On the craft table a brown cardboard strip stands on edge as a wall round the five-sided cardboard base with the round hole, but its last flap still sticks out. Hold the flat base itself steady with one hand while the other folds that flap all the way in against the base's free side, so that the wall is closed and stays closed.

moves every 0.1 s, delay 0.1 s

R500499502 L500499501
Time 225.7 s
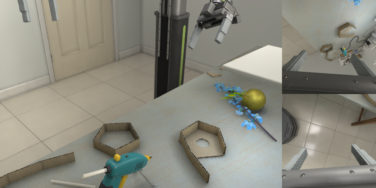C528 R424548455510596476461482410110e444529528 L547563444459568439547459422110e631488491

R498501504499501499500 L500499501503495504500
R496504508498504498490 L500499502507487511500
R493506512498506497500 L500499502513478520500
R491508515497508497490 L500499502518470527500
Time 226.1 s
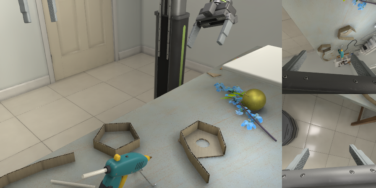C528 R422550458512595473454481413094e443532530 L547563444459568439572483432110e631488491

R490510518496510496500 L500499501521466531500
R489511521496511495490 L500499501522464532500
R489511522495512495500 L500499501522464532500
R490510522495512495490 L500499501521464532500
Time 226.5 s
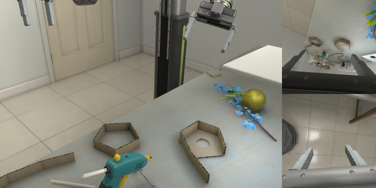C528 R417555467513592464439479424073e443541539 L547563444459568440590540483110e631488490

R490510523496512495500 L501499502521464531500
R491510524496511494491 L500499502522464531500
R491509524495511494500 L500499501522464532500
R492509524495512495490 L500499501521464532500
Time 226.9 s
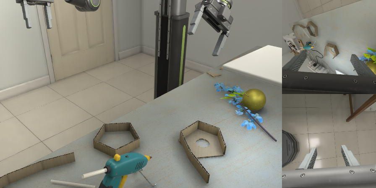C528 R414559476514589456426480436060e442549549 L547563444459568439561570537110e631488490

R493509525495512495500 L500499501522464532500
R494508525495512495490 L500499501522464532500
R494508525496512495500 L501499501522464532500
R494508526496512494490 L501499502521464532500
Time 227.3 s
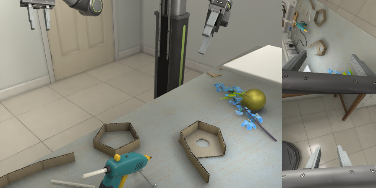C528 R410563487511584447413483454034e443556562 L547563444459568439484560578110e630488490

R494508526495511494500 L500499502521464532500
R495508526495511495490 L499499501522464532500
R496508526495512495500 L500499501522464532500
R496508527495512495500 L501499501522464532500
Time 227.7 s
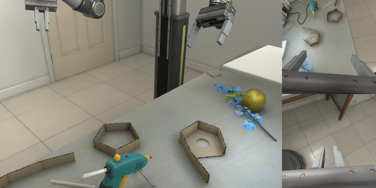C528 R408566497508580440406487470020e445561577 L547563444459568439429519568110e631489491

R496508527496512495500 L501499501522465532500
R497508527496512494500 L500499501521465532500
R497508527495511494500 L500499501522464532500
R497508527495511495500 L500499502522464532500
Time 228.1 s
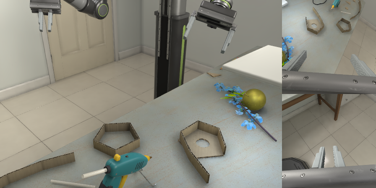C528 R407570510503574433401494490020e447564593 L547563444459568440411456511110e630488490

R498508524496510496500 L500499502520467528500
R498507521497509497500 L500499501516472524500
R499505516497507497500 L500499501513479520500
R499504512498505498500 L500500501510483516494
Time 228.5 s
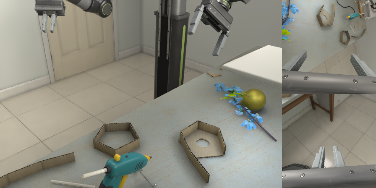C528 R406573517498571430400499502020e450565606 L547563444459568439433432470110e630488490

R499502508499502499500 L499501497508486510500
L498504492507489504487
L497507487507489501500
L496509482508486501494
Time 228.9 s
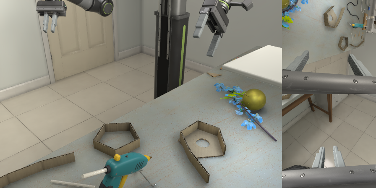C528 R406574519497571429400500503020e450564609 L546566439466572440449432447091e629493489

L495510481509485502500
L495510482509485502494
L495509482509484501500
L494509482509484501494
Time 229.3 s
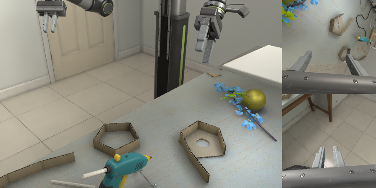C528 R406574519497571429400500503020e450564609 L544570432476579443464439430085e624507485

L494510482510485502500
L495510482510485502494
L495509482509484502500
L495509482509484502493
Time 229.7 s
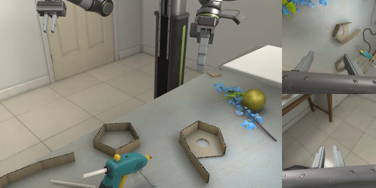C528 R406574519497571429400500503020e450564609 L541575423486586451484450415073e615519479

L495509482509484501500
L494509482509485501494
L494509483509485502500
L494509483509484502494
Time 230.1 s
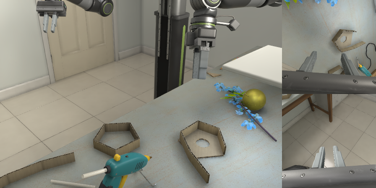C528 R406574519497571429400500503020e450564609 L539580415494592462507462408060e605528473

L494509482509484502500
L494509483510485501500
L494509483509485501500
L494509483509484502500
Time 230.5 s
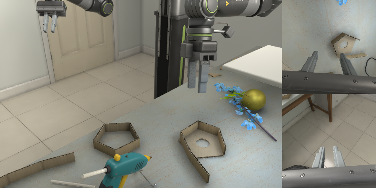C528 R406574519497571429400500503020e450564609 L536584406500597476530477407054e593534466

L494508483509484502500
L493508483509484501500
L493508482509485501500
L493508483509485502500
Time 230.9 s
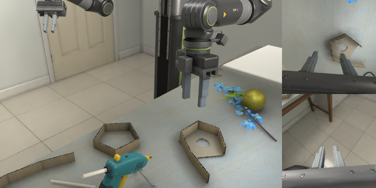C528 R406574519497571429400500503020e451564609 L533589397501600492554493416054e581536458

L494507486507487502500
L495505490505490501500
L497502494503494500500
hold
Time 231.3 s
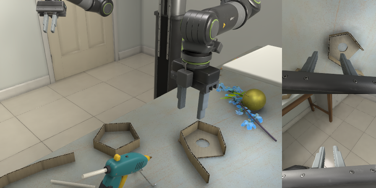C528 R406574519497571429400500503020e451564609 L531591393500600500565500424054e572536454

hold
hold
hold
R500500501
hold
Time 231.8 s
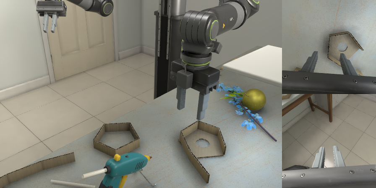C528 R406574519497571429400500503020e451564609 L531591393500600500565500424054e572536453

R500500502 L501498502
hold
hold
hold
L503509499500499500500
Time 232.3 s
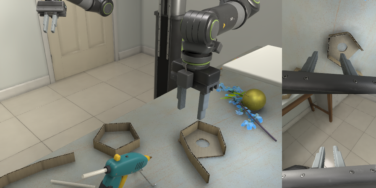C528 R406574519497571429400500503020e451564609 L531591393500600500565500424054e572535454

L506520496500498501500
L506526495
L504526497500499500500
L502523500
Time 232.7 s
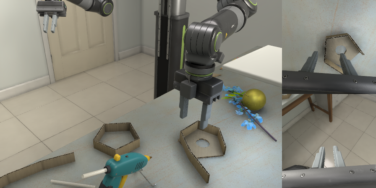C528 R406574519497571429400500503020e451564609 L533602391500600501566501425054e569538454

L500517501500500500492
L500512501
L500509501
hold
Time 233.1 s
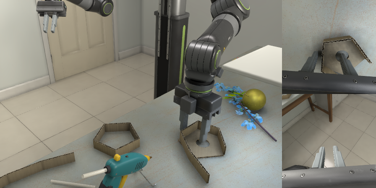C528 R406574519497571429400500503020e451564609 L533608390500600501567501425046e566539455

hold
hold
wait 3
L500499501499500500497
hold
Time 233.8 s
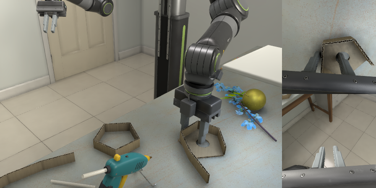C528 R406574519497571429400500503020e451564609 L533609390500600500566500425046e566540455

L500499502500500500500
hold
L500499501500500500497
hold
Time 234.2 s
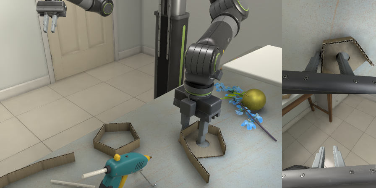C528 R406574519497571429400500503020e451564609 L533609391500600500566500425040e566540455

L500498501500500500497
hold
L500498501500500500497
hold
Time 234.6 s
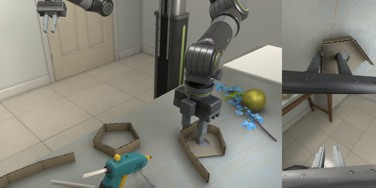C528 R406574519497571429400500503020e451564609 L533609390500600500566501425036e565540455

L500499501500500500497
hold
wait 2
L500494502
R501500501 L500488502
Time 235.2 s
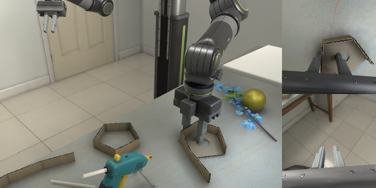C528 R406574519497571429400500503020e451564609 L533609390500600501566501425035e566539455

R501500500 L500483503
R501500500 L499481504
R501500500 L497481506500505500500
L495484508500509500500
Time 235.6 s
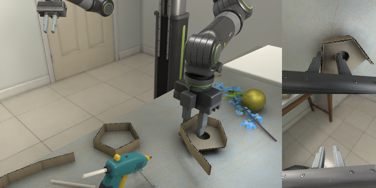C528 R406574519497571429400500503020e451565609 L533602391500600500566501425035e570538455

R501500500500501500500 L493486511500511500500
R502501500 L492487513500512500500
L492488513500514500500
R501500500 L491490514500514500500
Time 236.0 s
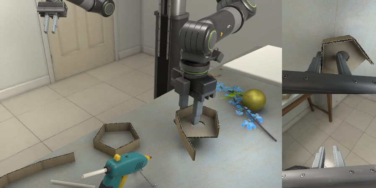C528 R407574518497571430400500504020e453565608 L530596396500600500551500414035e572538456

R501500499 L489490515500515500500
R502500499 L488490515500516500500
R502500500 L487491515500517500500
R502501500 L486492515500517500500
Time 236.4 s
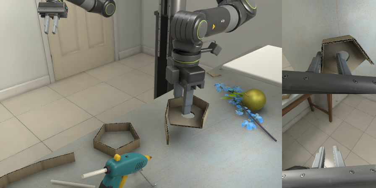C528 R408575518497571429400500504020e454565606 L525592402500600500529500404035e572540458

L485492515500518500500
R501500500 L484492515500518500500
R502500499 L483493515500518500500
R502501499 L483494514500519500500
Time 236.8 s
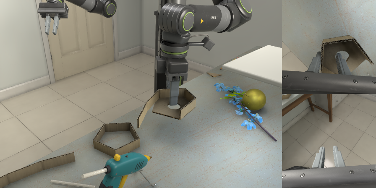C528 R408575517497571429400500504020e455565605 L518589408500600500502500400035e568543460

R502501499 L482495514500519500500
R502501499 L482495513500518500500
R502501499 L481496513501518500500
R502501500 L481498513501519500500
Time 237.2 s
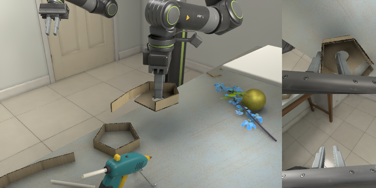C528 R409576516497571429400500504020e457566604 L510587413500600500474500403035e562547462

R502500499 L481498513500519500500
R503500499 L480498513500518501500
R503501499 L480499513500518500500
R502501499 L480500512500518500500
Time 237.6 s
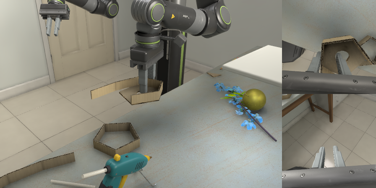C528 R410576515497571430400500504020e459566602 L500587419500600501444500417035e554551465

R502501499 L478500512500518500500
R502501499 L479500512500518500500
R503501499 L479501512499518500500
R503501499 L479501511499517500500
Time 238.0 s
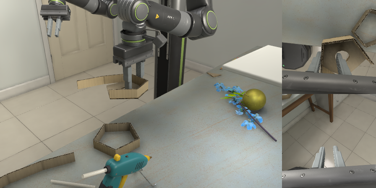C528 R411577514497571429400500504020e461566601 L491588424500600500424500435035e544554469

R503501499 L479501511500517500500
R503501498 L479502512500517500500
R503500498 L478502512500517501500
R503500499 L478502511500517501500
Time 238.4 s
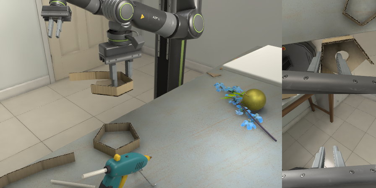C528 R412578513497571429400500504020e463566599 L482589428500600500411500455035e535555474

R503501499 L478502511500516500500
R503501498 L477503512500516500500
R502501498 L477503512499517500500
R502500499 L478503512499516500500
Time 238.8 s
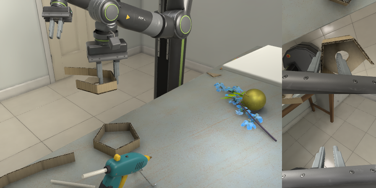C528 R413578512497571429400500504020e465566597 L472590433500600501402500479035e525556478

R503500499 L477502512500516500500
R503501499 L477502512500516500500
R503501498 L477503513500516501500
R503500498 L477503513500516501500
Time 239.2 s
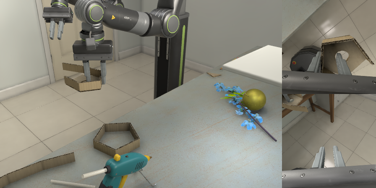C528 R414579511497571429400500504020e466566596 L462592438500600500400500504035e516555483

R503500499 L477503513500516500500
R502501499 L476502513500516500500
R502501499 L476502513499515500500
R503500499 L477502514499515500500
